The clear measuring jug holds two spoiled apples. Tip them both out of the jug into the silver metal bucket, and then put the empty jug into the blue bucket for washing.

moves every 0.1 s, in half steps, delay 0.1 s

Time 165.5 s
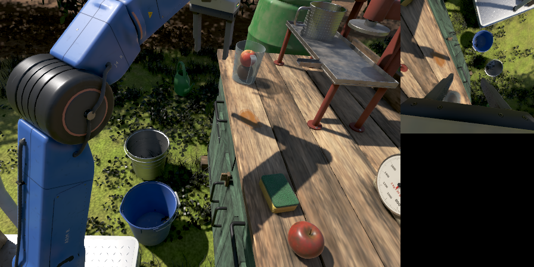C542 R523586440506599514409500541084

R596510522505468496500
R596510522503470497500
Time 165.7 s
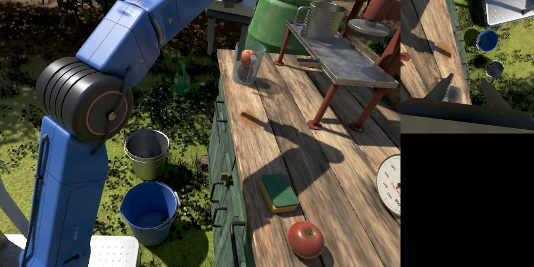C542 R534588442505598517404500529084

R596512522504472499500
R595512520504472499500
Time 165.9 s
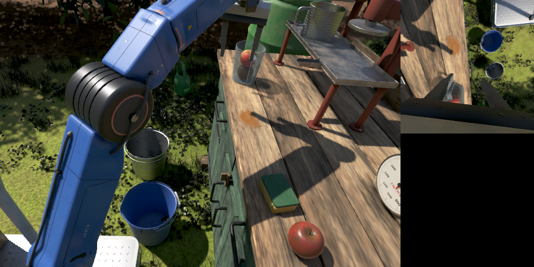C542 R545590445503598518402500518084

R584508517504474499500
R568508514504478499500
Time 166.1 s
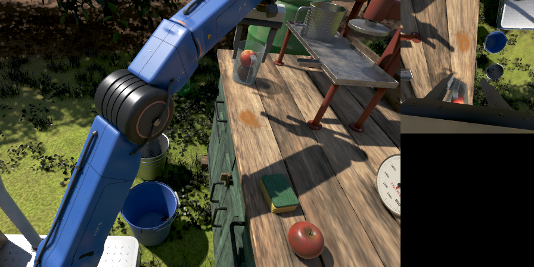C542 R555591447501598520400500508084

R548504509504484499500
R529500506502490499500
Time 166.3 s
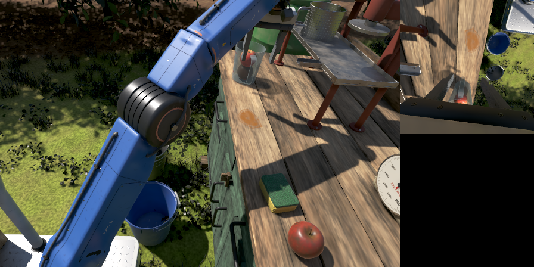C542 R562593449500598522400500500084

R515496502
hold
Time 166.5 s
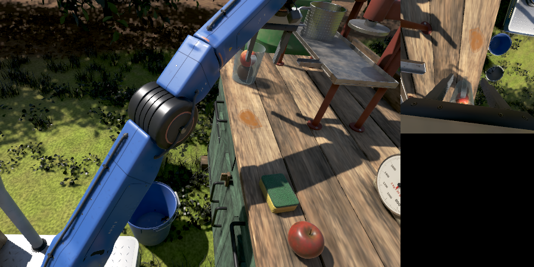C542 R565593449499597522400500497084

hold
hold
hold
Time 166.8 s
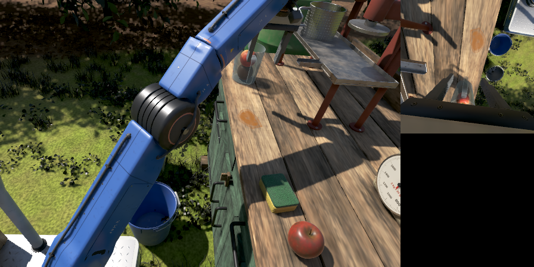C542 R566593449499597522400500497084

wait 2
R497492497
R497490497
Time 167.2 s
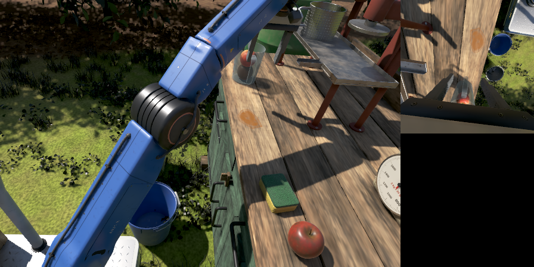C542 R566593450500597522400500497084

hold
hold
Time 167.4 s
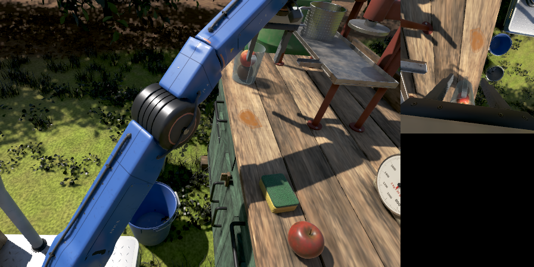C542 R566592449500597522400500497084

R495502507500500500476
R496508520
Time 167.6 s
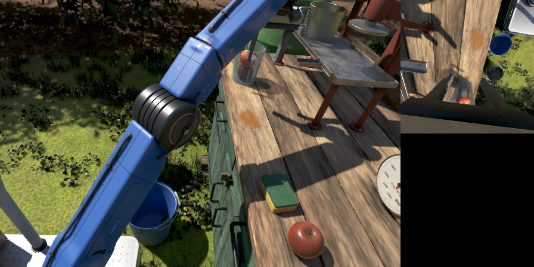C542 R566592449500597522400500497084

R498520537500498500500
R498532549
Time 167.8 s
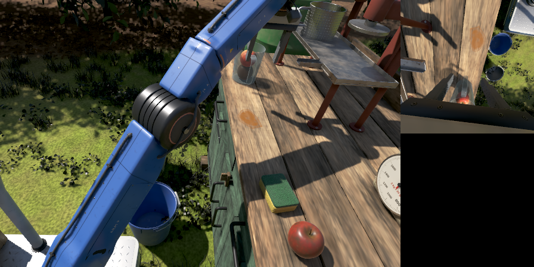C542 R565593452500598522400500497084

R496542556498500501500
R495546555497500500500
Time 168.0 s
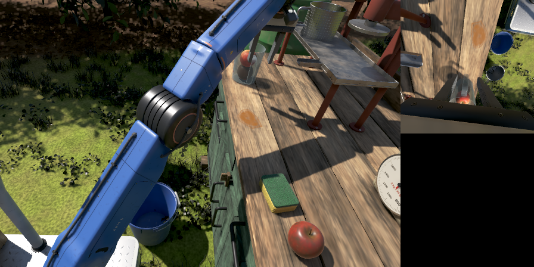C542 R565597457499598522400500496060

R498546547496500498500
R496538535496500498500
